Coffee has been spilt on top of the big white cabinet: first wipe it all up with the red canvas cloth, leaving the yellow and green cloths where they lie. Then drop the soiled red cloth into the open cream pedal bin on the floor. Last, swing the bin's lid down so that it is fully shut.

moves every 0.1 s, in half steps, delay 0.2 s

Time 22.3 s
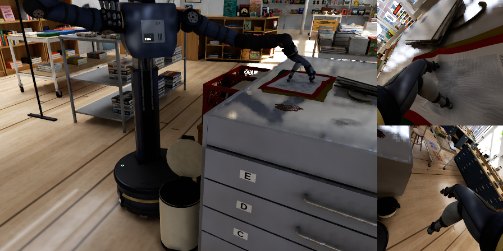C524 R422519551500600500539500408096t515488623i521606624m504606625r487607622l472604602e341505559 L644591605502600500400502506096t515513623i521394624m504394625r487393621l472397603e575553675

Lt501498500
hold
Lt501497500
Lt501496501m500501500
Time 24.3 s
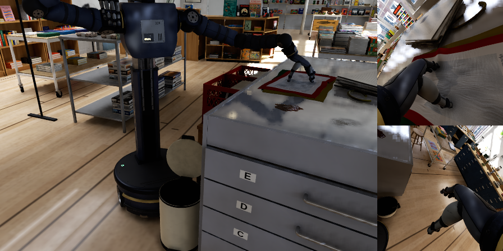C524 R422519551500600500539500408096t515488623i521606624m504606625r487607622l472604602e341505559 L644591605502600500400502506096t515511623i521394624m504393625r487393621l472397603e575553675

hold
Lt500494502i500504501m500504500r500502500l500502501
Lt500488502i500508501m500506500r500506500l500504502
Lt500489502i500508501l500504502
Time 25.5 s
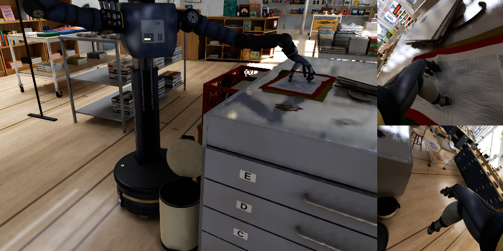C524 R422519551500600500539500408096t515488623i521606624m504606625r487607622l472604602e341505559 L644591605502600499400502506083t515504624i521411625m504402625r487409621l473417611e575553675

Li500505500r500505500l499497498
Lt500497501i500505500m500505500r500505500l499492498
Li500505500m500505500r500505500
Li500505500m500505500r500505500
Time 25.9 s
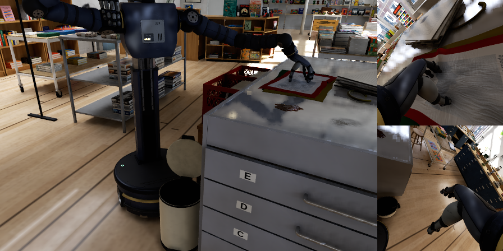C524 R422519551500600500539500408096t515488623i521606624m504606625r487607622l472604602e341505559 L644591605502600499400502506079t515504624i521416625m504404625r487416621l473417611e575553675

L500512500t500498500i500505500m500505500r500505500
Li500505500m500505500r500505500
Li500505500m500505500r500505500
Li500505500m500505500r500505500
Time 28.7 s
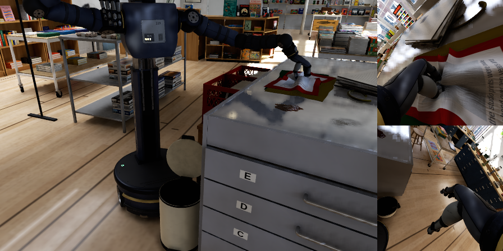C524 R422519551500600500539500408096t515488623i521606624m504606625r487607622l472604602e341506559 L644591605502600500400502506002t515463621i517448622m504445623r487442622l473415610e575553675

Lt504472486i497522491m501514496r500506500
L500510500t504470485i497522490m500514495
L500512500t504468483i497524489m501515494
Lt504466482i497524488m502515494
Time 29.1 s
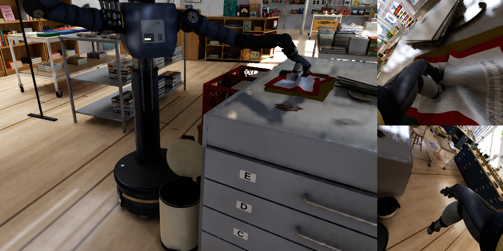C524 R422519551500600500539500408096t515488623i521606624m504606625r487607622l472604602e341505559 L644591605503600499400503506000t516465622i521451624m503450624r487452622l472416611e575553675

Lt504465481i497524487
Lt505463481i497524487
Lt505462480i497524486
hold
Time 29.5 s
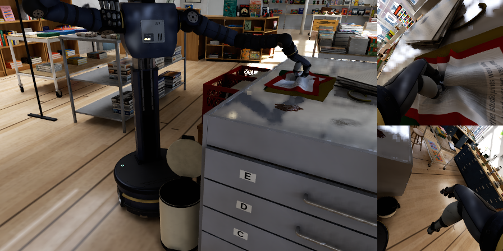C524 R422519551500600500539500408096t515488623i521606624m504606625r487607622l472604602e341505559 L644590605503600499400503506000t516466622i521452625m503453625r488454622l472416611e575553675

hold
hold
hold
L498500501
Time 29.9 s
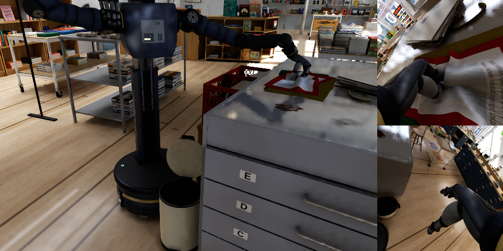C524 R422519551500600500539500408096t515488623i521606624m504606625r487607622l472604602e341506559 L644590605503600499400503506000t516466622i521452625m503453625r488454622l472416611e575553675

L498484501
L500462500
L501444502
L500434500
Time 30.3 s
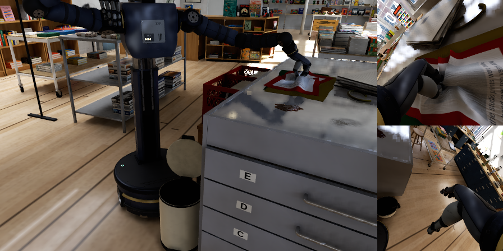C524 R422519551500600500539500408096t515488623i521606624m504606625r487607622l472604602e341506559 L644588605502600500400502506000t516465622i521452625m503453626r488454622l472416611e575552675

L500438500
L500464500
L500488500
hold
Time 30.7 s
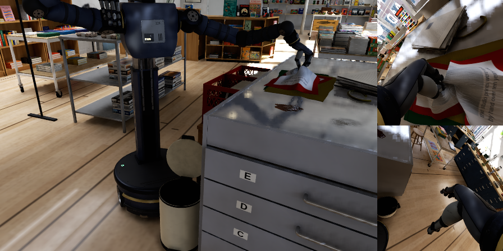C524 R422519551500600500539500408096t515488623i521606624m504606625r487607622l472604602e341505559 L644575605502600500400502506000t516465622i521452625m503453626r488454622l472416611e577549674

hold
hold
L500476500500502500500
L500446500500506500500
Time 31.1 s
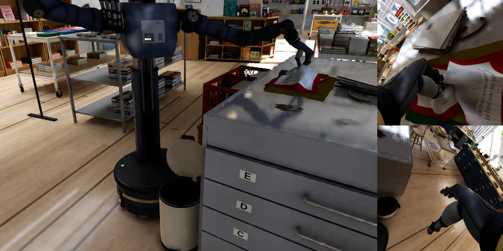C524 R422519551500600500539500408096t515488623i521606624m504606625r487607622l472604602e341505559 L644575605502600500400502506000t516465622i521452625m503453626r488454622l472415611e577548674

L497418495499508498500
L490404484499510498500
L481402468499514498500
L475410451498518499500
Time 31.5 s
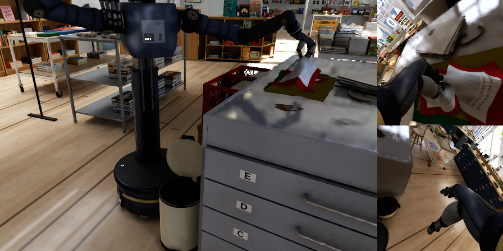C524 R422519551500600500539500408096t515488623i521606624m504606625r487607622l472604602e341505559 L643561604503600499401503511000t516465622i521452625m503453626r488454622l472415610e578545672

L469422436497518497500
L462436425499518496500
L457454416499520496500
L454468411497522497500
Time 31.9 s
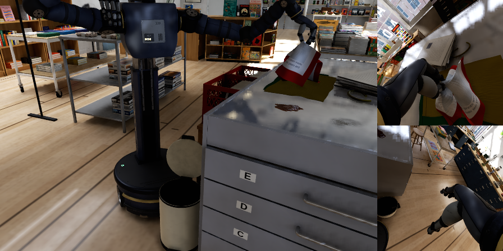C524 R422519551500600500539500408096t515488623i521606624m504606625r487607622l472604602e341505559 L637543592505600498403505524000t516465622i521452625m503453626r488454622l472415610e579541660

L453482407497524497500
L452494405497524495500
L452500405497524495500
L453500407497522497500
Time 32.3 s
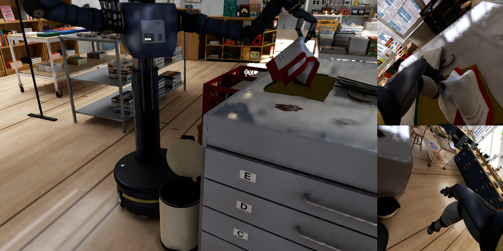C524 R422519551500600500539500408096t515488623i521606624m504606625r487607622l472604602e341505559 L627536572507600495409508540000t516465622i521452625m503453626r488454622l472415610e578540645

L452500405497522497500e482494447
L450500406497524497500
L450498406497524497500
L452498405497524495500
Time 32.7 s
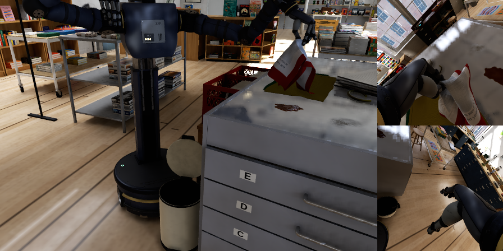C524 R422519551500600500539500408096t515488623i521606624m504606625r487607622l472604602e341505559 L616537551509599492417512555000t516465622i521452625m503453626r488454622l472415610e574539632

L452500405497522495500
L453502407497522497500
L453506407497524497500
L454518411497526495500
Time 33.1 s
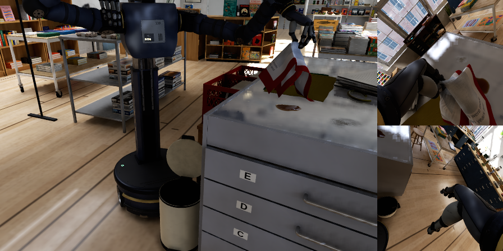C524 R422519551500600500539500408096t515488623i521606624m504606625r487607622l472604602e341505559 L606537530510599489429515569000t516465622i521452625m503453625r488454622l472414610e567537619

L459544424497524495500
L470570442497518497500
L485592469498510499500
L498604494
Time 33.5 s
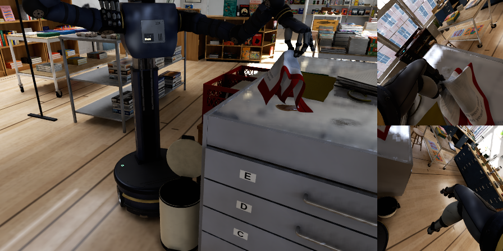C524 R422519551500600500539500408096t515488623i521606624m504606625r487607622l472604602e341505559 L596543511511598485443519580000t516465622i521452625m503453625r488454622l472414610e559536608

L507606511
L509604518e510556537
L510604520
L509602518
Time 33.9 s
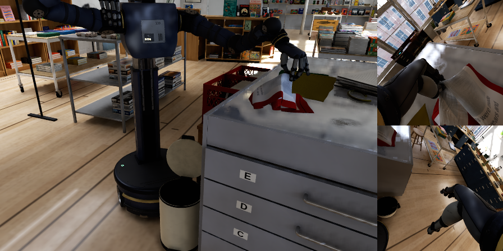C524 R422519551500600500539500408096t515488623i521606624m504606625r487607622l472604602e341506559 L596566510511598484445519582000t516465622i521452625m503453625r488454622l472414610e558547610

L508582514
L504554509
L502528506
hold
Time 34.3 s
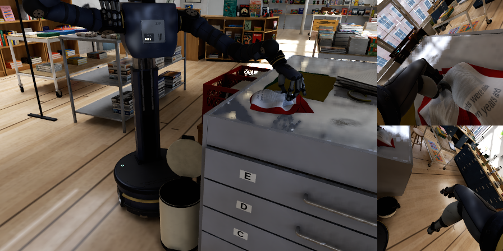C524 R422519551500600500539500408096t515488623i521606624m504606625r487607622l472604602e341505559 L598586513511598484445520581000t515465622i521452625m503453626r488454622l472414610e559559618

hold
hold
hold
L498502501
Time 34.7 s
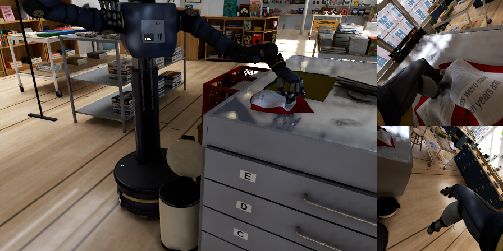C524 R422519551500600500539500408096t515488623i521606624m504606625r487607622l472604602e341505559 L598588514511598484445520581000t516465622i521452625m503453626r488454622l472414610e559559618

L488506501
L475508500
L467506484498502501500
L467504467
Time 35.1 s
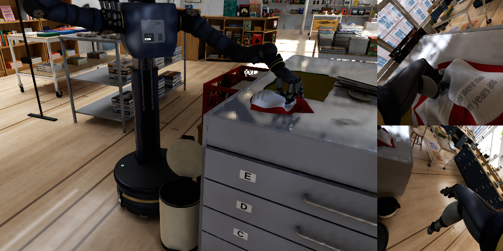C524 R422519551500600500539500408096t515488623i521606624m504606625r487607622l472604602e341505559 L596588514511598484445520581000t515465622i521452625m503453626r488454622l472414610e558560618

L485502460
L509502463
L534502479
L551504499
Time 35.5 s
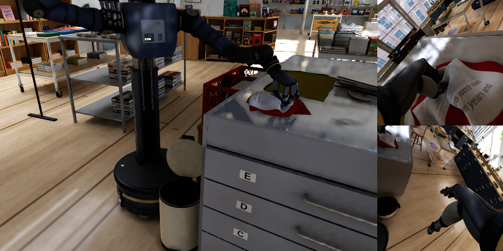C524 R422519551500600500539500408096t515488623i521606624m504606625r487607622l472604602e341505559 L591589508511598483446520582000t515465623i521452625m503453626r488454622l472414610e555560614

L559504521
L557504535
L547504545
L530504550
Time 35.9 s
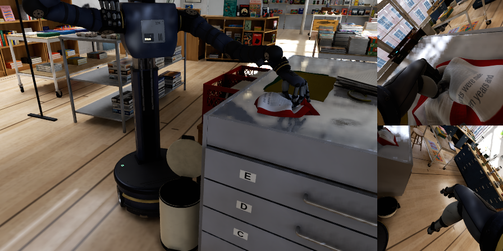C524 R422519551500600500539500408096t515488623i521606624m504606625r487607622l472604602e341505559 L602589508511598483446520582000t516465622i521452625m503454625r488454622l472414610e555555610

L511506549
L491506544
L471506532
L455506518
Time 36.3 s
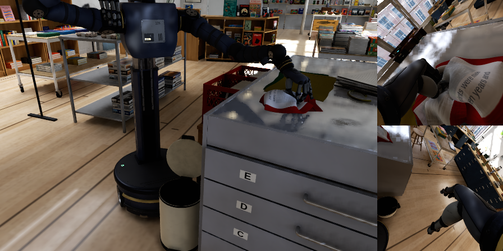C524 R422519551500600500539500408096t515488623i521606624m504606625r487607622l472604602e341505559 L607589518511598483446521582000t516465622i521452625m503454625r488454622l472414610e560558620

L442508499
L438508483
L441508466
L450508453
